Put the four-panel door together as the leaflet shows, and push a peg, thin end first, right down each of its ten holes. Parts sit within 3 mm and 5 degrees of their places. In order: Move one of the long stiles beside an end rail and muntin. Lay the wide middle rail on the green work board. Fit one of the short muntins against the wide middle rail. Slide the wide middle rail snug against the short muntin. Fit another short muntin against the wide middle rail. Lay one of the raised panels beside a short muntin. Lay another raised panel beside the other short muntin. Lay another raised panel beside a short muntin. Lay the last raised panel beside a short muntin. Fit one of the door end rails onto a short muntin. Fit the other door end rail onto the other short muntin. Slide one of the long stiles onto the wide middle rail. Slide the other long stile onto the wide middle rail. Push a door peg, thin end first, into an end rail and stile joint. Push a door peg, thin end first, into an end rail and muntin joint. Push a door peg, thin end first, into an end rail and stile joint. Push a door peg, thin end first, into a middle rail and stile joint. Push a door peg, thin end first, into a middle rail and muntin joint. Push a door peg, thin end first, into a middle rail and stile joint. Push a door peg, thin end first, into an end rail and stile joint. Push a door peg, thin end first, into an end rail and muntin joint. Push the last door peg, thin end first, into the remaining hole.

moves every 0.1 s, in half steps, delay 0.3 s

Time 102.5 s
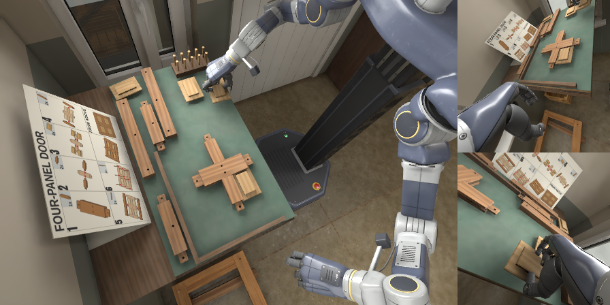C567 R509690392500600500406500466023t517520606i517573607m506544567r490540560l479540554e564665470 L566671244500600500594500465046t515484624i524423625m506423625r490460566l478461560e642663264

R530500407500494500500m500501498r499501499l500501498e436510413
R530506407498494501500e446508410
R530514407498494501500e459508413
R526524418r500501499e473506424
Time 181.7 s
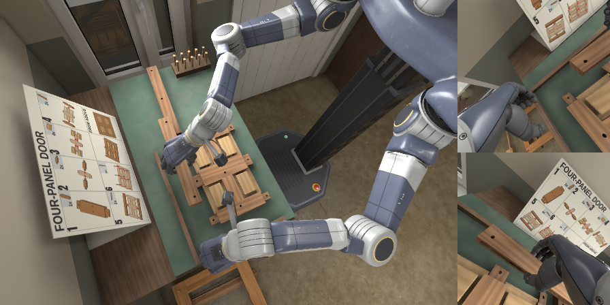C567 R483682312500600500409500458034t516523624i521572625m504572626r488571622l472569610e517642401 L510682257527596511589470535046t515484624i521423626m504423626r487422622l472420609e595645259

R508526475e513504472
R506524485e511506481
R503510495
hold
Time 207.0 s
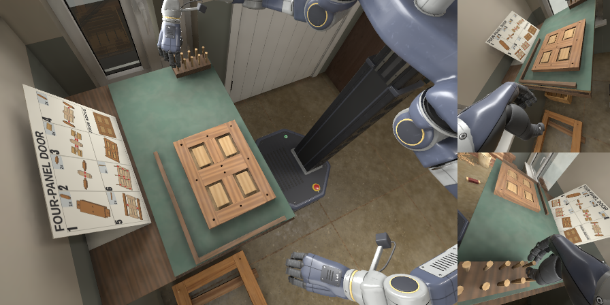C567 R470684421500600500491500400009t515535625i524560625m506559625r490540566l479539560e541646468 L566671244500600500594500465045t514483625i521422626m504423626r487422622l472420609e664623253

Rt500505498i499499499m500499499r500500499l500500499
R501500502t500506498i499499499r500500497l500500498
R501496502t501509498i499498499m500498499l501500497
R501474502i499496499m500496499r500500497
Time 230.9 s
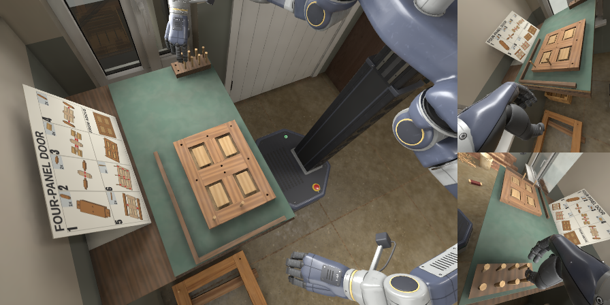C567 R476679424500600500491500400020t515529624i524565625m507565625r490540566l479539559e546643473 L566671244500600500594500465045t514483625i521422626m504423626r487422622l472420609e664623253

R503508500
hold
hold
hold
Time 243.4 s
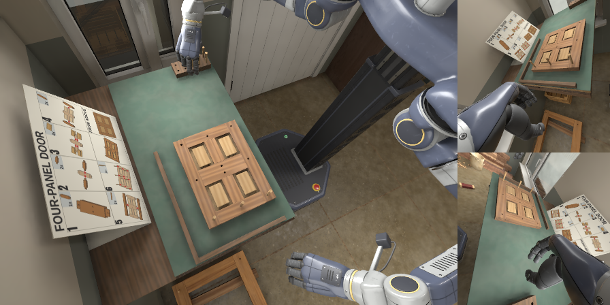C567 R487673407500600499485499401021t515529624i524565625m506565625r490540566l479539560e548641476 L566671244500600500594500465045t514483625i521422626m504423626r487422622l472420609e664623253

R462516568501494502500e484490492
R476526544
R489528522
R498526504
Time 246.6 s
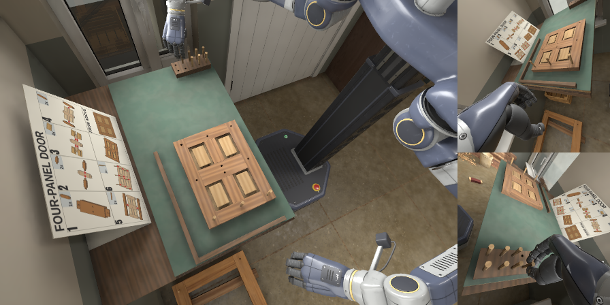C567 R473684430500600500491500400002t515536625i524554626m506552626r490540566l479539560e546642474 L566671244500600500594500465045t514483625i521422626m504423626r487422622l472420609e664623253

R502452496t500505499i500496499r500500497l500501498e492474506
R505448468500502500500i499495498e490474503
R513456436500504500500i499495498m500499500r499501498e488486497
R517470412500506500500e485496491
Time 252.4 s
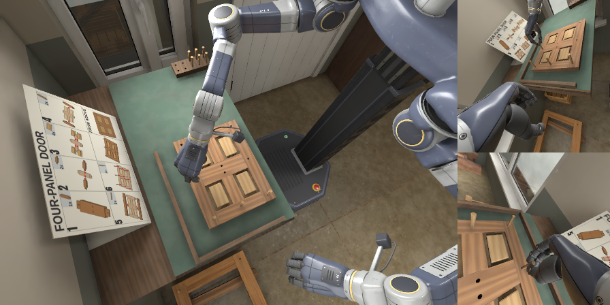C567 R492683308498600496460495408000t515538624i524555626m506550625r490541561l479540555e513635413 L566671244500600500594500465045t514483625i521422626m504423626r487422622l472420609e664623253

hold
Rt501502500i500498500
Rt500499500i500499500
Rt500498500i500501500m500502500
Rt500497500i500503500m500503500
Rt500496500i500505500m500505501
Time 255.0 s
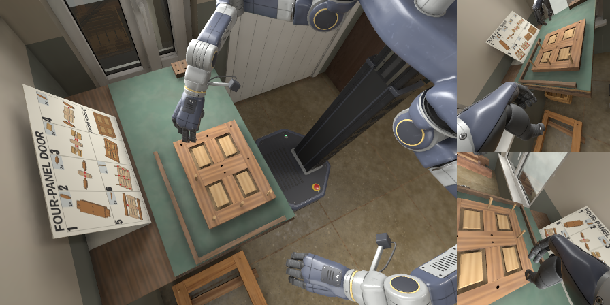C567 R490672338498600496468496405021t515529624i524565625m506565626r490541565l479539559e518633443 L566671244500600500594500465045t514483625i521422626m504423626r487422622l472420609e664623253

R492500606502492499500
R492498606503492500500
R492500606504492499500
R491502604503492498500e544506539
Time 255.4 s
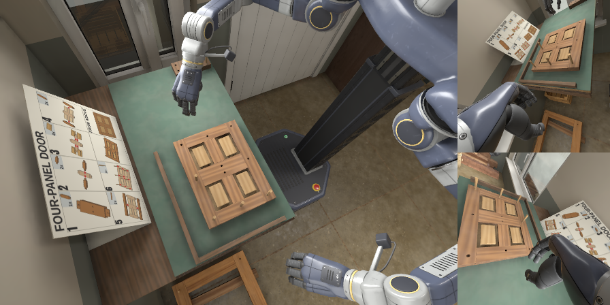C567 R488672365499600497474497403021t515529624i524565625m506565626r490541565l479539559e528635460 L566671244500600500594500465045t514483625i521422626m504423626r487422622l472420609e664623253

R491504604502492499500e543504535
R493506603502492499500e542504530
R494508605502492499500e538504526
R494510605503492500500e536502523
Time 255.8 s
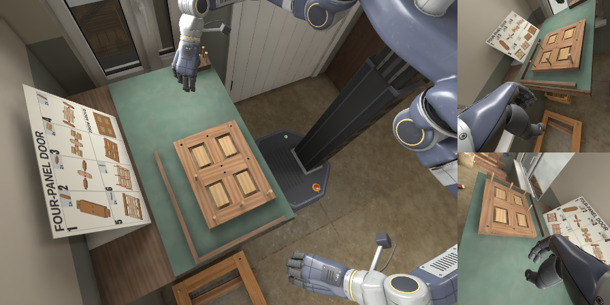C567 R486672388500600498480498402021t515529624i524565625m506565626r490541565l479539559e540638471 L566671244500600500594500465045t514483625i521422626m504423626r487422622l472420609e664623253

R493512603503492500500e527498517
R494516589502492499500e519500511
R495522565502494499500e512504506
R497528538
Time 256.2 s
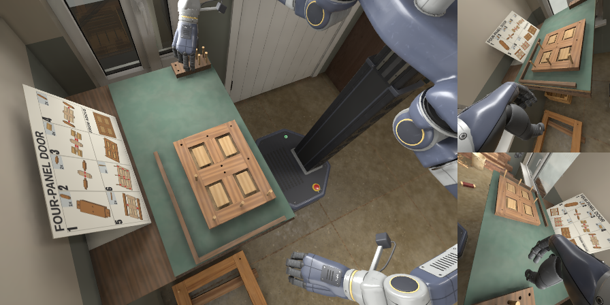C567 R485674412500600499486499401021t515529624i524565625m506565626r490541565l479539559e549639477 L566671244500600500594500465045t514483625i521422626m504423626r487422622l472420609e664623253

R500528516
R501524502
R502522499
R502518499
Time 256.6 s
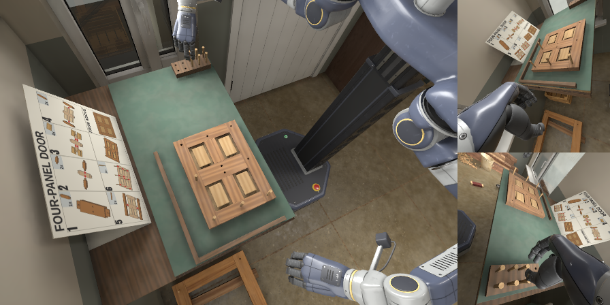C567 R483679427500600500491500400021t515529624i524565625m506565626r490541565l479539559e553640479 L566671244500600500594500465045t514483625i521422626m504423626r487422622l472420609e664623253

hold
R503502500
hold
hold
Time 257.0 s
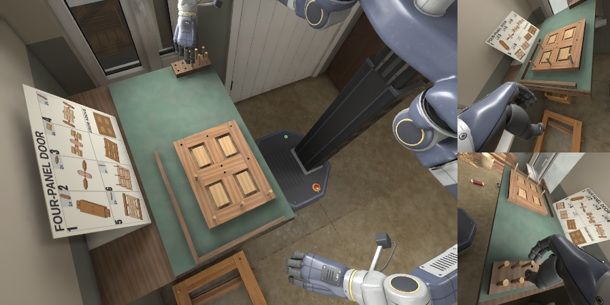C567 R483684427500600500491500400021t515529624i524565625m506565626r490541565l479539559e554643478 L566671244500600500594500465045t514483625i521422626m504423626r487422622l472420609e664623253

hold
hold
hold
R502498499
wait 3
Rt500504500i500496500m500495500
hold
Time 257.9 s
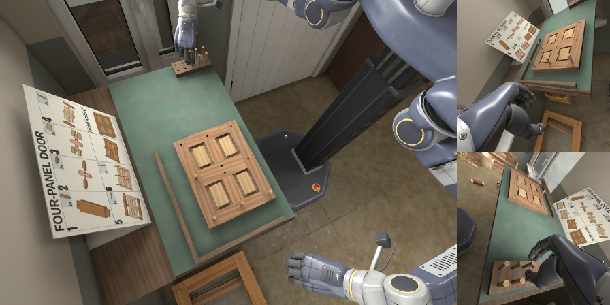C567 R483684427500600500491500400021t515529624i524565625m506565626r490541565l479539559e554643478 L566671244500600500594500465045t514483625i521422626m504423626r487422622l472420609e664623253

Rt500504500i500496500m500494499
Rt500504500i500496500m500494499
Rt500504500i500496500m500495500
Rt500504500i500496500m500496500
Rt500504500i500496500m500496500
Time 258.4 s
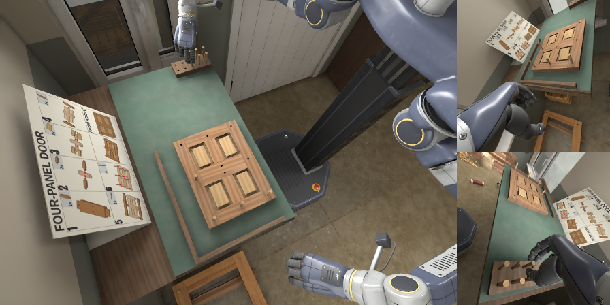C567 R483684427500600500491500400012t515533624i524561625m506559625r490541565l479539559e554643478 L566671244500600500594500465045t514483625i521422626m504423626r487422622l472420609e664623253

Rt499504500i500496500m500495500
Rt499500500i500495500
Rt500503499i499499499m500500499
Rt501505498r500500498l500501498
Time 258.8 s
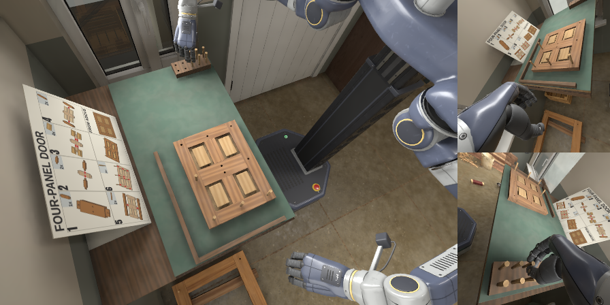C567 R483684427500600500491500400003t515537624i524557625m506553625r490541565l479539559e554643478 L566671244500600500594500465045t514483625i521422626m504423626r487422622l472420609e664623253

Rt501507498i499498499m500499499r500500497l500500498
R501486502l500500497
R503462500t500504499r500500497l500501498
R508448484e491474505
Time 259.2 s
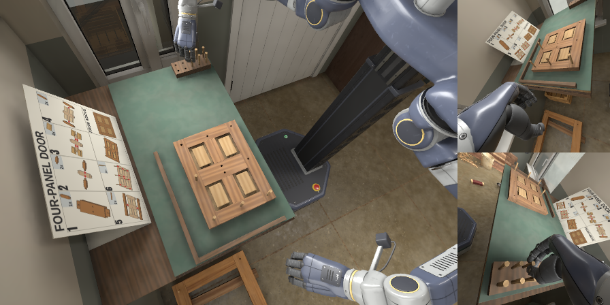C567 R483684427500600500491500400001t515538624i523556625m506553625r490541564l479539558e554643478 L566671244500600500594500465045t514483625i521422626m504423626r487422622l472420609e664623253

R512450454500504500500e490476503
R521462427500506500500e489486499
R527476409500508500500e484496492
R528484401500510500500e477498487
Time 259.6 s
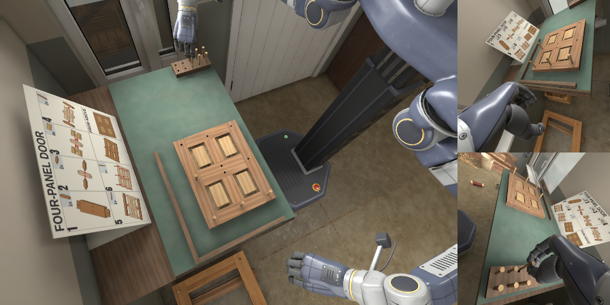C567 R484676424500600500490500400000t515539624i524556626m506552625r490541561l478540556e553640479 L566671244500600500594500465045t514483625i521422626m504423626r487422622l472420609e664623253

R529486398498508501500e468492482
R530488397498508501500
R530492397498510501500
R530496397498510501500e453490466
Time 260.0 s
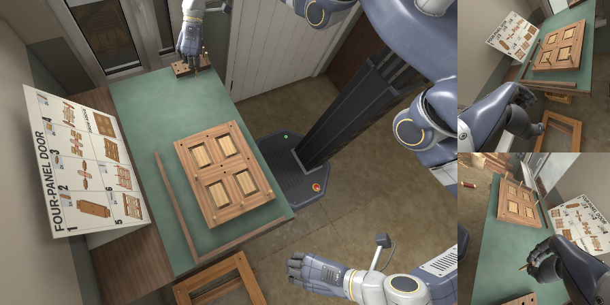C567 R489671403500600501484501401000t515539624i524556626m506552625r490541561l478540556e549638477 L566671244500600500594500465045t514483625i521422626m504423626r487422622l472420609e664623253

R530498399500508500500e446486458
R530500399500508500500e444486452
R529500398498510501500e444486445
R530498397497510500500e442486434
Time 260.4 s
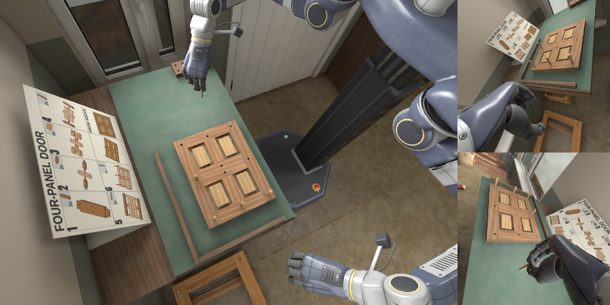C567 R495670382500600500478500402000t515539624i524556626m506552625r490541561l478540556e539635471 L566671244500600500594500465045t514483625i521422626m504423626r487422622l472420609e664623253

R531500398499510498500t502504499i499496499l501500499e444488427
R530504399498510501500e448488416
R530508399498508501500e455494411
R530510399500508500500e460496404
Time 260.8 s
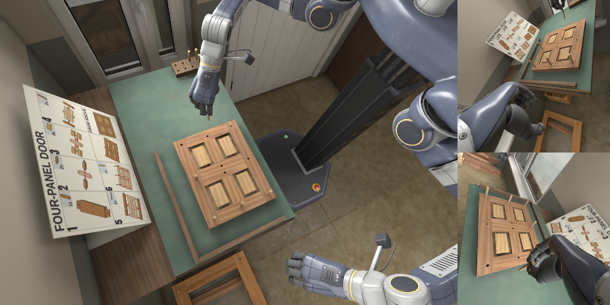C567 R502670356500600500471500404000t515539624i524556626m506552625r490541561l478540556e526632459 L566671244500600500594500465045t514483625i521422626m504423626r487422622l472420609e664623253

R527512399498510501500e467496398
R524514412498508501500e479502409
R522514434498506501500e488502430
R514512460
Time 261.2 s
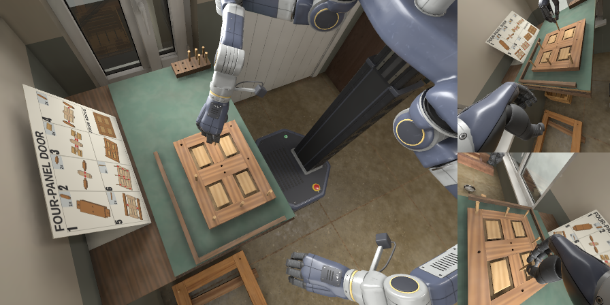C567 R508672333500600501464501407000t516538624i524556626m506552625r490541561l479540555e516630439 L566671244500600500594500465045t514483625i521422626m504423626r487422622l472420609e664623253

R504504486
hold
R501498504
hold
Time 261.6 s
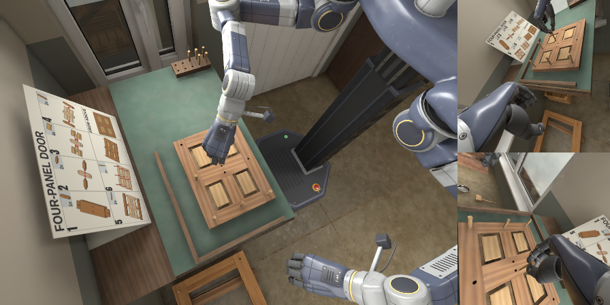C567 R512675320500600500461500408000t516538624i524556626m506552625r490541561l479540555e512630423 L566671243500600500594500465045t514483625i521422626m504423626r487422622l472420609e664623253

hold
hold
R501500504
hold
hold
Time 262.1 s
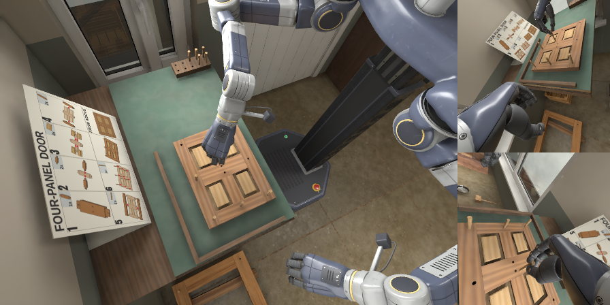C567 R512675320500600500461500408000t516538624i524556626m506552625r490541561l479540555e512630422 L566671243500600500594500465045t514483625i521422626m504423626r487422622l472420609e664623253

hold
Rt500505499i500498499m500499500l501499500
hold
hold
Rt501504499i499497499r500501500
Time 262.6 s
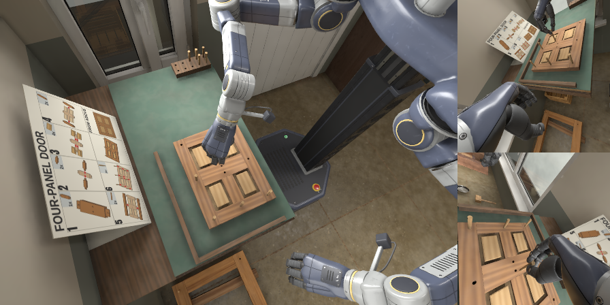C567 R512675320500600500461500408000t516538624i524556626m506552625r490541561l479540555e512630423 L566671243500600500594500465045t514483625i521422626m504423626r487422622l472420609e664623253

Rt501503499
Ri499498499
hold
hold
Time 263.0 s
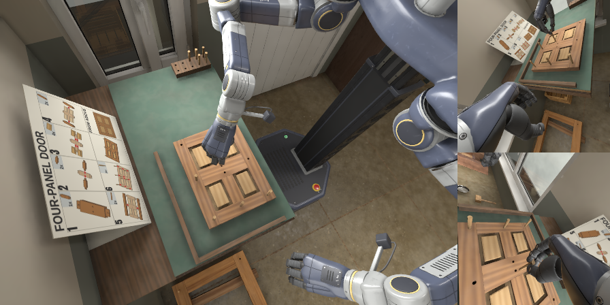C567 R512675320500600500461500408000t515539624i524556626m506551625r490541561l479539555e512630423 L566671243500600500594500465045t514483625i521422626m504423626r487422622l472420609e664623253

hold
R507502505
R512506506
R508508504
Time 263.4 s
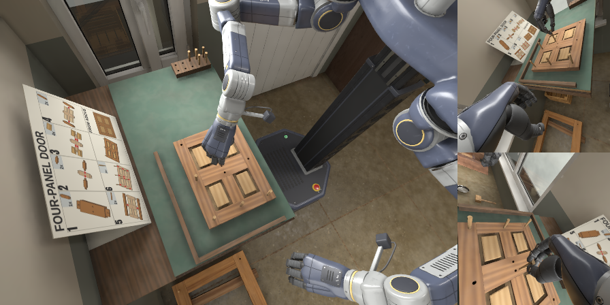C567 R512675320500600500461500408000t516539624i524557626m506551625r490541561l479539555e512630423 L566671243500600500594500465045t514483625i521422626m504423626r487422622l472420609e664623253

R504510502
R501514502
R502516503
R499520506495500497500
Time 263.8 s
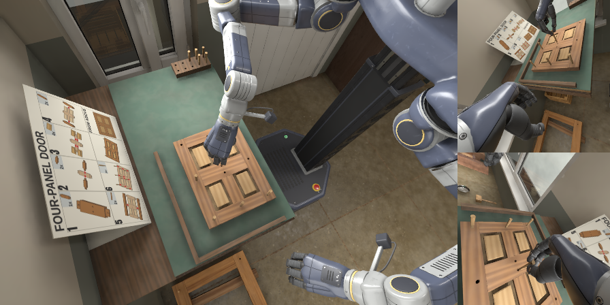C567 R513677320500600500461500408000t516539624i524557626m506551625r490541561l479539555e513631423 L566671244500600500594500465045t514483625i521422626m504423626r487422622l472420609e664623253

R497524510491500495500
R497524510493500498500
R501518504
R501508502
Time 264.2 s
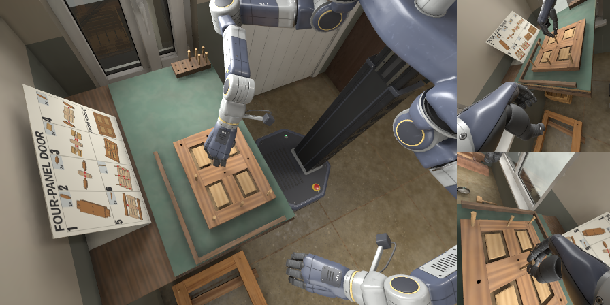C567 R513681321501600497461498408000t516539624i524557626m506551625r490541561l479539555e513634424 L566671243500600500594500465045t514483625i521422626m504423626r487422622l472420609e664623253

hold
hold
hold
Rl500499500
